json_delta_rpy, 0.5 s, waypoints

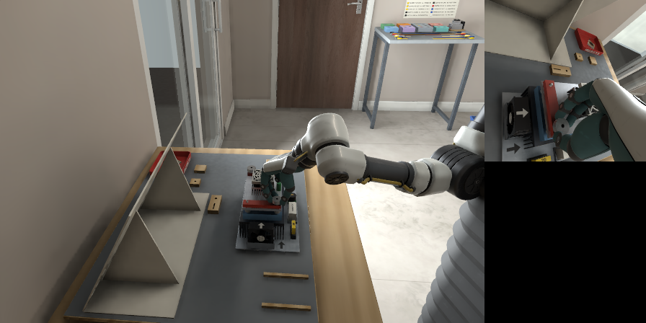R 515 -266 952, 0 0 -100, 60 -80 0, 13, tips 14 32 124, 24 60 125, 5 60 125, -10 42 56, -22 42 51. Base. Camera 728 378 1466, -17 -84 -52, -98 21 -2

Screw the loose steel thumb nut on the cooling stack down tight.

{"arm": {"position": {"x": 0.5, "y": 0.3, "z": 0.4}, "rotation": {"roll": 0.1, "pitch": 0.0, "yaw": 10.4}, "grip": 0.22, "thumb": {"thumb_x": -0.3, "thumb_y": -4.8, "thumb_z": 0.2}, "index": {"index_x": 0.1, "index_y": 4.5, "index_z": 0.1}, "middle": {"middle_x": -0.6, "middle_y": 4.6, "middle_z": 0.4}, "ring": {"ring_x": -0.5, "ring_y": -0.5, "ring_z": 0.5}, "little": {"little_x": 0.3, "little_y": 0.0, "little_z": 0.0}}, "base": {"forward": 0.0, "left": -0.2, "turn_left": 0.0}}
